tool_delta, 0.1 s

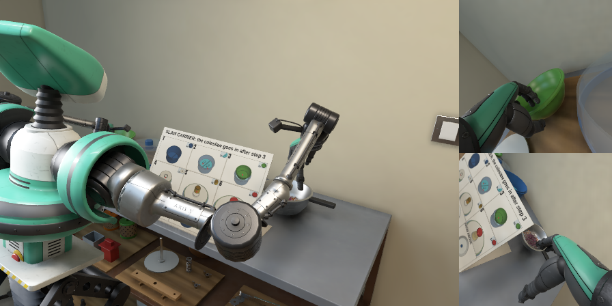R 201 391 882, 0 100 0, -4 0 100, 96, tips 15 -12 123, 21 106 124, 4 106 125, -12 107 122, -28 104 102. L -523 543 1527, -11 89 44, 20 45 -87, 35, tips 15 -22 125, 24 -72 125, 6 -72 125, -10 -40 66, -22 -39 60. Base. Camera 617, 2 35 94, 100 -5 0

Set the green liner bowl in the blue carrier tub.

R500500500t500500500i500500500m500500500r500500500l500500500 L500500500500500500489t500494500i500506500m500505500r500500500l500500499 B500500500
